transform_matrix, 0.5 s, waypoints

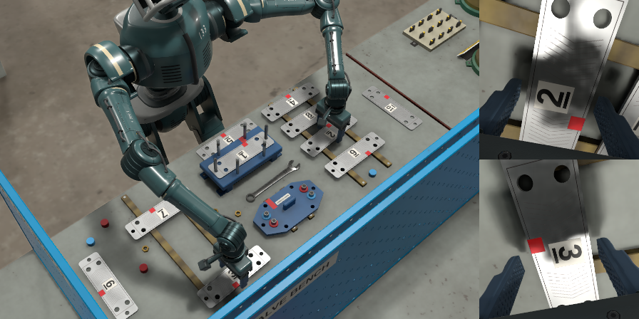R 613 -237 856, 0 1 -100, -100 -3 0, 76. L 412 355 840, 0 0 -100, -100 -6 0, 76. Base. Camera 1197 -698 2364, -47 39 -80, 64 77 0
right matrix: 0.035 -0.999 0.003 0.613 -0.999 -0.035 0.007 -0.237 -0.007 -0.003 -1.000 0.856; gripper: 0.076
left matrix: 0.062 -0.998 -0.003 0.412 -0.998 -0.062 0.004 0.355 -0.004 0.003 -1.000 0.840; gripper: 0.076
base: 0.000 0.000 0.000

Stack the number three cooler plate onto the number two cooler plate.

left matrix: 0.054 -0.998 -0.010 0.412 -0.999 -0.054 0.005 0.356 -0.005 0.010 -1.000 0.840; gripper: 0.034
